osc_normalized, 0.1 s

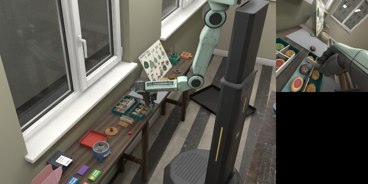R 444 79 49, 2 -10 -99, 9 -99 10, 2, tips 19 45 148, 31 65 150, 7 67 150, -13 51 68. Camera -584 1530 1321, 51 -66 -55, -79 -61 -1

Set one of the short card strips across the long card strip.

[0.000, 0.000, 0.000, 0.000, 0.000, 0.000, 0.77, 0.000, 0.000, 0.000, 0.000, 0.000, 0.000, 0.000, 0.000, 0.000, 0.000, -0.003, 0.016]
